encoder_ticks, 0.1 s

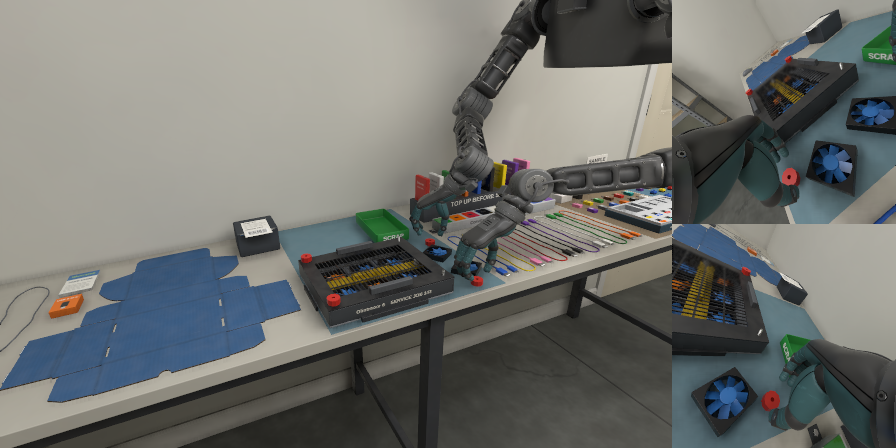R joints 36 2 -81 69 -1 -83 103, 471 42 844, 0 0 -100, 89 -45 0, 42, tips 15 18 124, 21 75 125, 4 76 125, -13 76 122. L joints -13 18 -11 101 -1 -50 25, 444 265 839, 0 1 -100, -100 -9 0, 42, tips 15 -18 124, 21 -75 125, 3 -75 125, -12 -75 122. Torso joints 533. Base. Camera 840 982 1292, -10 -92 -38, -99 13 -6
2455,2074,1125,2835,2042,1105,3217,42,15,18,124,21,75,125,4,76,125,-13,76,122,1900,2252,1925,3197,2041,1478,2333,42,15,-18,124,21,-75,125,3,-75,125,-12,-75,122,533,0,0,2048

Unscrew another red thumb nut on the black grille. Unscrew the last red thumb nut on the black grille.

2495,2100,1137,2920,2079,1051,3174,42,15,18,124,21,75,125,4,76,125,-13,76,122,1910,2274,1935,3277,2075,1394,2318,42,15,-18,124,22,-75,125,3,-76,125,-12,-75,122,533,0,0,2048
